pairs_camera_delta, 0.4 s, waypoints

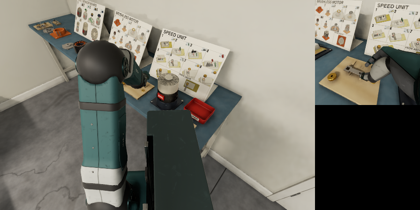R -111 -139 902, -41 23 88, 66 -59 47, 14, tips 15 27 124, 15 67 126, 6 44 75. Base. Head -92 48. Camera 641, 0 -67 -74

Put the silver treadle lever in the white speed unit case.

position x=-23 y=+9 z=+45 rotation rx=+0.5 ry=-1.8 rz=+1.5 grip=+1 thumb thumb_x=+0 thumb_y=+0 thumb_z=+0 index index_x=+0 index_y=+0 index_z=+0 middle middle_x=+0 middle_y=+0 middle_z=+0 | base forward=+0 left=+0 turn_left=+0.0 | head pan=+0.1 tilt=+0.0
